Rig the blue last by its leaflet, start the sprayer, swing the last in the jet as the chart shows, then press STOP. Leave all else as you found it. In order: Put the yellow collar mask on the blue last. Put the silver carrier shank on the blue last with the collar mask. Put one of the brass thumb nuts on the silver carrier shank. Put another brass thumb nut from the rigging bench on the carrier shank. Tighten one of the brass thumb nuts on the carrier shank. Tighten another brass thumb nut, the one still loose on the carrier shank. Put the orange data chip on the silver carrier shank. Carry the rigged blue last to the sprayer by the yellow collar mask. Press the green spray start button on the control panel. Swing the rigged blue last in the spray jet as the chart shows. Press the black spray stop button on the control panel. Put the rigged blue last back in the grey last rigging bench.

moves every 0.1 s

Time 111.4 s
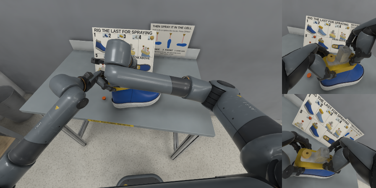C552 R484598354499600501522499598021t517520624i526571625m506544574r487540567e563578308 L466607350570570514519500402051t517488624i527421625m506420625r485427621e395605245 E496551

Rt500503500
hold
R501500500
R505499501500501499500
R508499502
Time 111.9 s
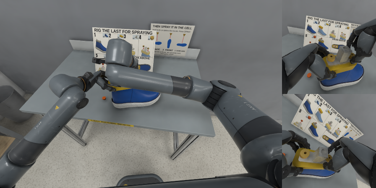C552 R485598355500600501522499597018t517522624i526570625m506544575r487540567e564578308 L466607350570570514519500402051t517488624i527421625m506420625r485427621e395605245 E496551

R508499502
R506499502499498500500
R502500501499492500500
R500500500500486500500
R500500500500484499500
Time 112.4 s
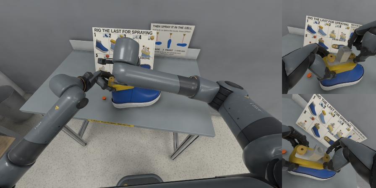C552 R488598355500600501508499600018t517523624i526570625m506544575r487540567e569578307 L466607350570570514519500402051t517488624i527421625m506420625r485427621e395605245 E496551

R500500501499484500500
R499500501499483500500
R499500500500483500500
R499500500500484500500e514494498
R499500500500484500500 Lt505460489
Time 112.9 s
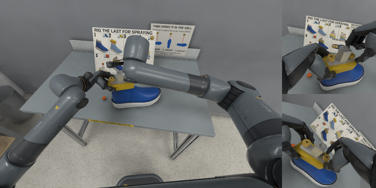C552 R487598355501600500478500597018t517523624i526570625m506544575r487540567e576576306 L466607350570570514519500402051t517488624i527421625m506420625r485427621e395605245 E496551

R499500501500483500500
R500500501499483500500
R500500501499484500500
R500500501500486500500
R499500500500492500500
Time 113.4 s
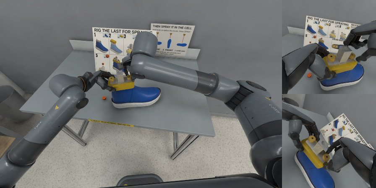C552 R487598356501600500451501587018t517523624i526570625m506544575r487540567e581575304 L465607350570570514519500402051t517488624i527421625m506420625r485427621e395605245 E496551

hold
hold
R497499499
R496499499t500505500i500496500
R497500499
Ri500496500
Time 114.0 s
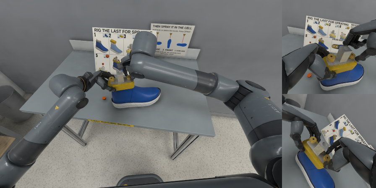C552 R486598356501600500451501587013t517526624i525568625m506544575r487540567e580575304 L465607350570570514519500402051t517488624i527421625m506420625r485427621e395605245 E496551

Rt500504500i500495500
Rt500499500
Ri500495500
Rt500506499i500495499
Rt501518495i499485494m500500498r500500497
Rt502524492i498480491m500500497
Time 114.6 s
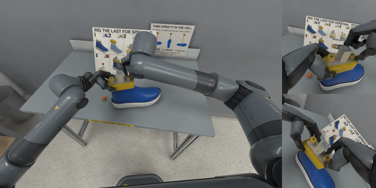C552 R486598355501600500451501587009t517528624i525563625m506544574r487540566e580575304 L466607350570570514519500402051t517488624i527421625m506420625r485427621e395605245 E496551

Rt502515496i499487495r500500497
Rt502513497i499488496m500500497r500500497
Rt503515496i499485495m500500497r500500497
R500499500500503500500t503513497i499488496m500500497r500500497
R500499500500507500500m500500497r500500497
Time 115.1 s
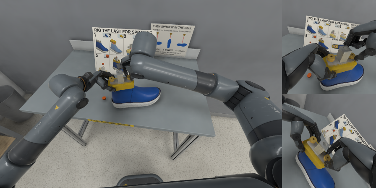C552 R486598355501600500452501588008t516529623i525563625m506544569r487540561e580575304 L465607350570570514519500402051t517488624i527421625m506420625r485427621e395605245 E496551

R500500500500509500500m500500497
R500500500500510500500m500500497r500501497
R500499500500510500500
R500499500500510500500t505516495i499484494m500500497
R500500500500509500500t505519494i498482493m500501498r500501499
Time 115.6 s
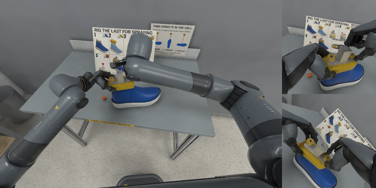C552 R486598355500600499468501595008t514529623i525563624m506544565r487541558e577576305 L466607350570570514519500402051t517488624i527420625m506420625r485427621e395605245 E496551

R500499500500509500500t506522492i498479491
R501499500500507500500t507525491i498476489m500501499r500501499
R501499500500505499500t509527490i498474488
R501499500500504499500t510528489i498473487
R501499500500504500500
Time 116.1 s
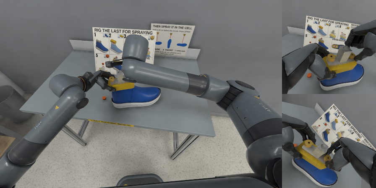C552 R486598355500600499479501598007t512530623i525562624m506545563r486543557e575576306 L466607350570570514519500402051t517488624i527420625m506420625r485427621e395605245 E496551

R501499500501503500500i498473487
R501499500501503500500
R501499500500504500500
R501499500500504499500t512528489
R501499500500504499500
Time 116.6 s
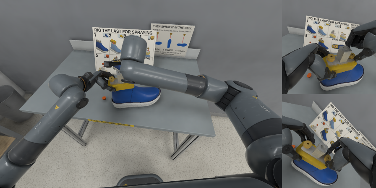C552 R486598355500600500484500599007t512530623i525562624m506545563r486543557e574576306 L466607350570570514519500402051t517488624i527420625m506420625r485427621e395605245 E496551

R501499500500504500500
R501499500500503500500
R500500500500499500500 L500500500500500500500
Rt513528489
hold
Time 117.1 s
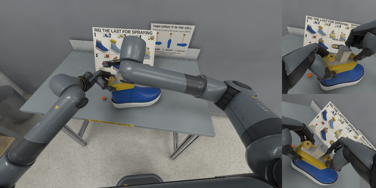C552 R486598355500600500486500599007t513530623i525562624m506545563r486543557e574577306 L466607351570570514519500402051t517488624i527420625m506420625r485427621e395605245 E496551

hold
hold
R500500499500503500500
R500500499500506500500t513529488
R500500500500508500500
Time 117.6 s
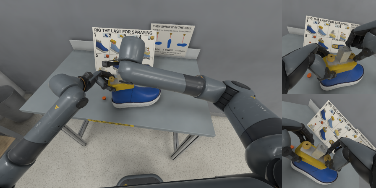C552 R486598355500600500490500600007t513530623i525562624m506545563r486543557e573577306 L466607350570570514519500402051t517488624i527421625m506420625r485427621e395605245 E496551

R500499500500508500500
hold
hold
hold
Rt507524491i498477490
Rt506519494i499486495m500499504
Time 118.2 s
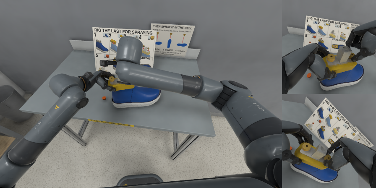C552 R486598355500600499496501600007t519530623i525562624m506545563r486543557e571577307 L466607351570570514519500402051t517488624i527420625m506420625r485427621e395605245 E496551

Rt503503501i500501501m500498521r501495512
Rt499476503i502524503m500516549r501502542
R501500500t498464500i504539500m500547555r498540563
Rt497462497i503533499m500564539r495567552
Rt498475496i502522496r495563524
